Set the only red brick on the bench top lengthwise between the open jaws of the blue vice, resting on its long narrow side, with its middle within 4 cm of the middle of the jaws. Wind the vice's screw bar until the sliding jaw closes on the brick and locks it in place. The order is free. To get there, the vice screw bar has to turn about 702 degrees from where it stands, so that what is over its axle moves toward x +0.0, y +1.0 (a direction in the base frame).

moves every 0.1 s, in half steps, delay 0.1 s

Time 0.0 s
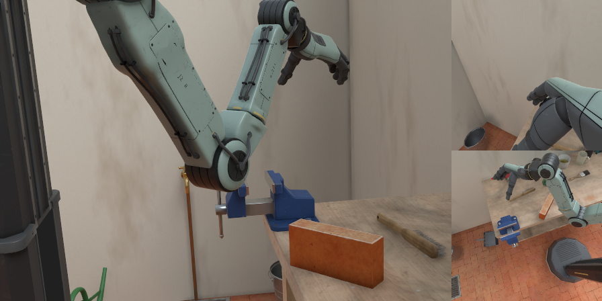C512 R553526605489572569597491524115t519487648i527625649m505626650r484626645e495556512

hold
R501508487504498501500t500503501i500496501m500496500r500496500
R501520469510492504500t500507501i500493501m500493500r500493500
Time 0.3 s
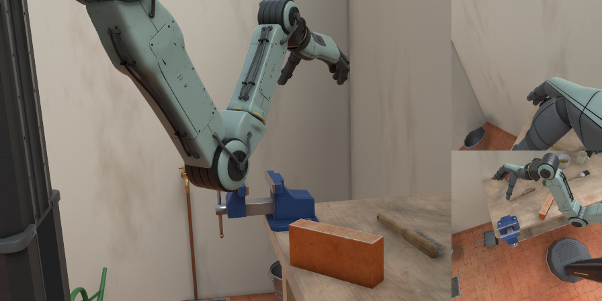C512 R553526605489572569596491525115t519487648i527625649m505626650r484626645e495556512

R502532446514488505500t500510501i500491500m500490500r500490500
R501542429512486505500t500511500i500491500m500490500r500490500
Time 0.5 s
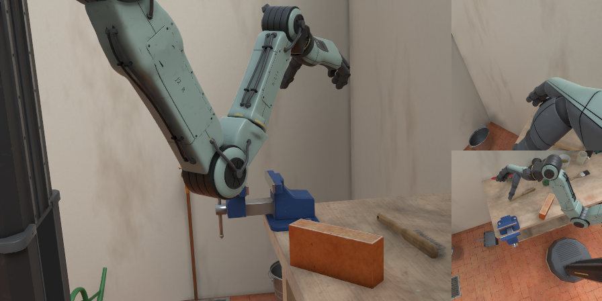C512 R553529601485569571596491528107t520493649i527619650m505620650r484620645e494559508

R502550419507484504500t500510500i500491500m500489500r500490500
R501554416506482502500t500510500i500490500m500489500r500490500
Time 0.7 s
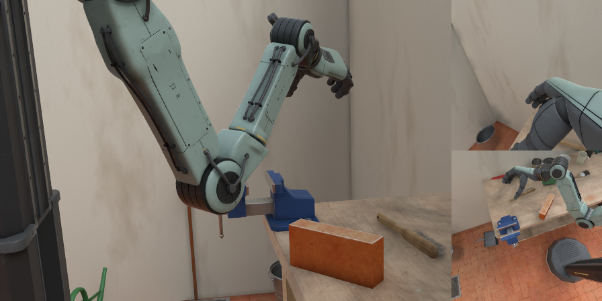C512 R553534592480565573594492533094t520500649i527613650m505613650r484613645e492562500

R500556418503480503500t500501500i500501500m500499500r500495500
R500558418500480503500t500510500i500496500m500498500r500495500
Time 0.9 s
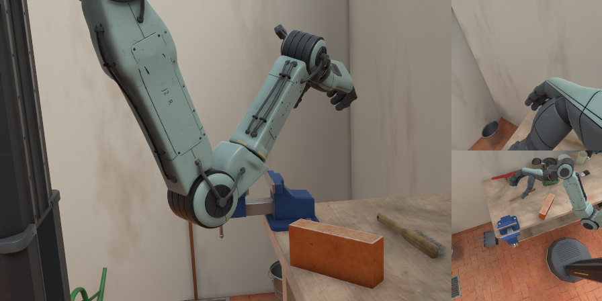C512 R552540583475564573592492539082t520506649i527606650m505606650r484607645e488565491

R502560419497482503500t500501500i500498500m500498500r500499500
R502560419496482502500t500503500m500495500r500496500
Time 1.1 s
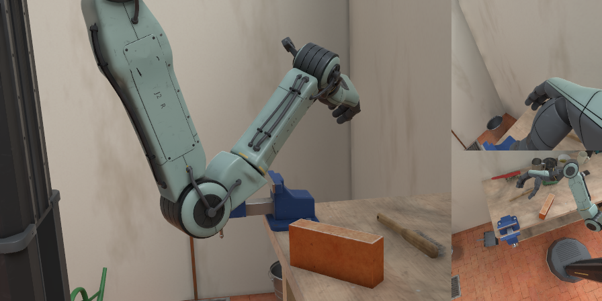C512 R552546574469564571589492546079t520509649i527607650m505607650r484605645e485567485

R502562422493482499500t500501500i500496500m500495500
R500564423490482499500t500512500i500494500m500497500r500498500
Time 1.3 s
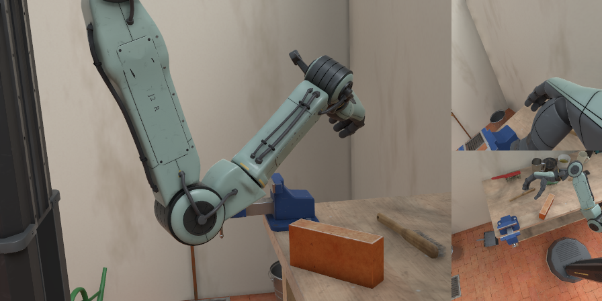C512 R552553565464565567585493552077t520509649i527605650m505604650r484604645e483568481

R499566428489482498500t500500499i500500499
R501568429487482497500t500499500i500500499
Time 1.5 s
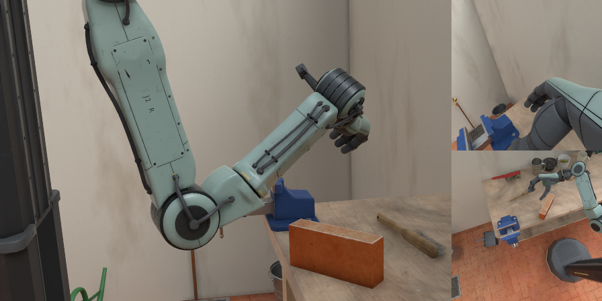C512 R552560556460567563582495558067t520515649i527601650m505602650r484603645e481569478

R501570432484484494500t500495500i500501500
R500572433482484493500
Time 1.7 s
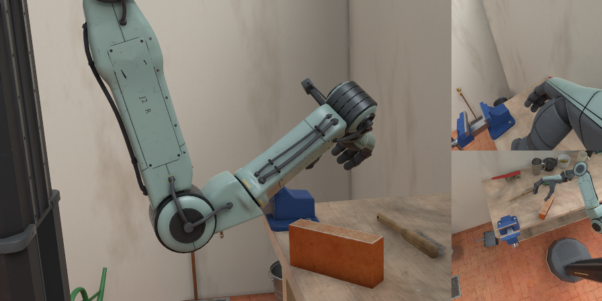C512 R552568548458571557578496563071t519511649i527602649m505602650r484603645e480569476

R497572442482482490500
R498566451482484490500i500499500
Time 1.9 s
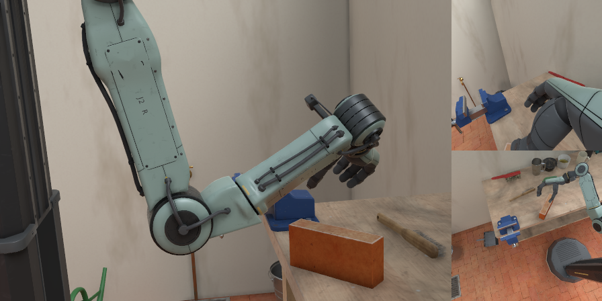C512 R552576541457575550573497568072t519511649i527602650m505602650r484603645e479570475

R499556462481488489500
R498542477481492486500
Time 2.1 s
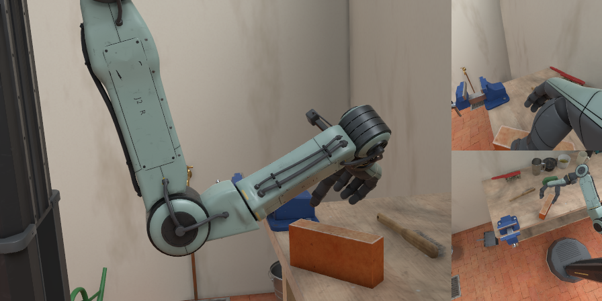C512 R552582536457579544570498571072t519511649i527602650m505602650r484603645e478570474

R498524487486494488500
R498508496
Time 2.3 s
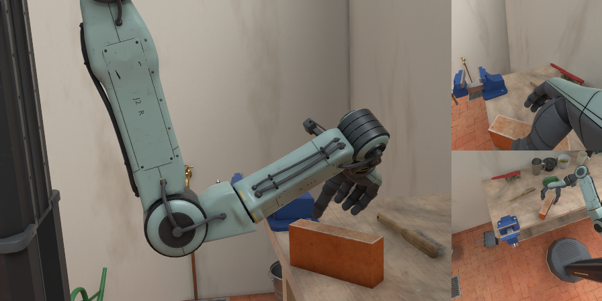C512 R552587533460584537568500573072t519510649i527602650m505602650r484603645e477570474

hold
R500500500498500499500
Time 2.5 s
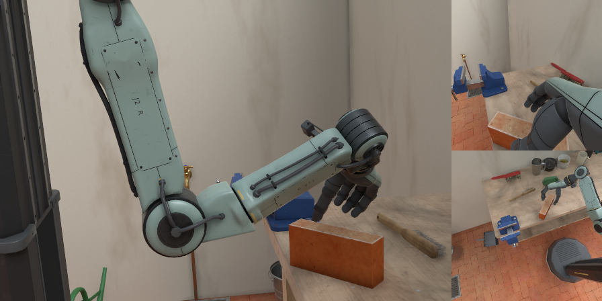C512 R551588532461585535567500574072t519510649i527602650m505602650r484603645e477570474

hold
hold
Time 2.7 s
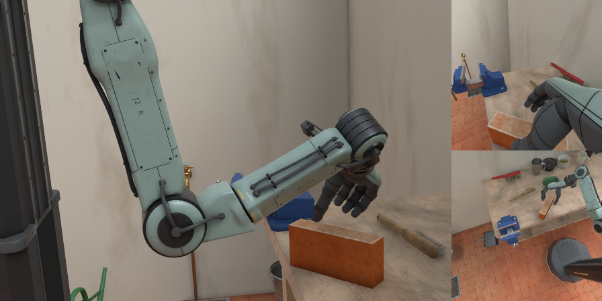C512 R552588532462586534567500574072t519510649i527602650m505602650r484603645e477570474

R503510503498500499500t500503500i500496500m500496500r500496500
R507526504494500495500t500504500i500495500m500495500r500495500
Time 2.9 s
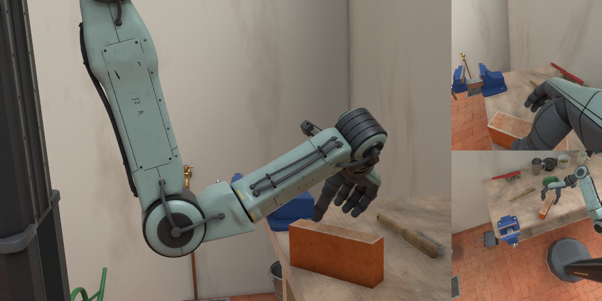C512 R552589532462586534567500574072t519510649i527601650m505602650r484602645e476570474

R507540504492500491500t500504500i500495500m500495500r500495500
R505546504491500489500t500504500i500495500m500495500r500495500
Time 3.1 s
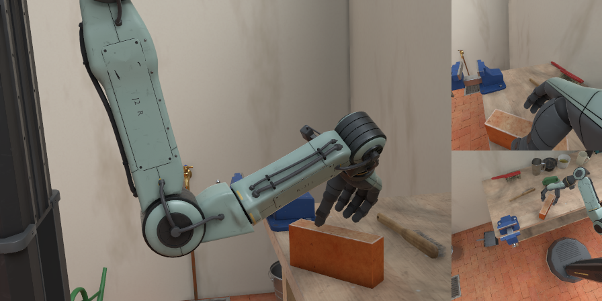C512 R552591533463587532567500574067t520513649i527598650m505599650r484599645e476570474

R500544503491500489500t500504500i500495500m500495500r500495500
R499536502492500491500t500504500i500495500m500495500r500495500
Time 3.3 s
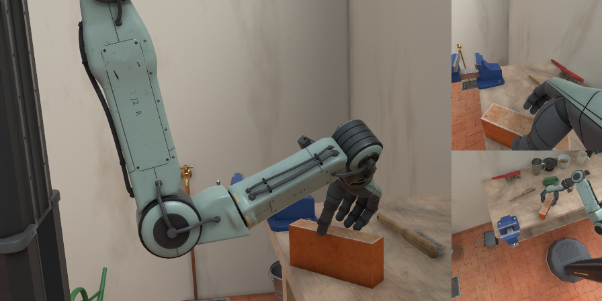C512 R553598533467590529567500575060t520515649i527595650m505595650r484596645e474570474

R499528502494500492500t500504500i500495500m500495500r500495500
R499518502t500504500i500495500m500495500r500495500
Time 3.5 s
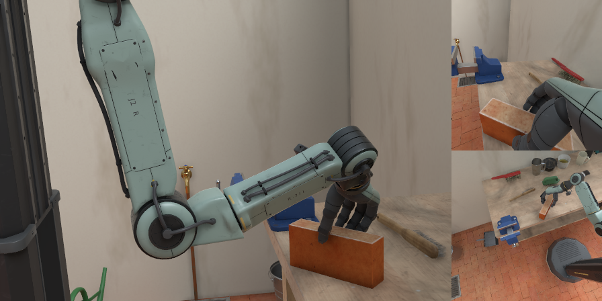C512 R553601533470592526567500575055t520518649i527591650m505592650r484592645e472571474

R500508500t500504500i500495500m500495500r500495500
R500502500498502499500t500505500i501500500m500495500r500495500
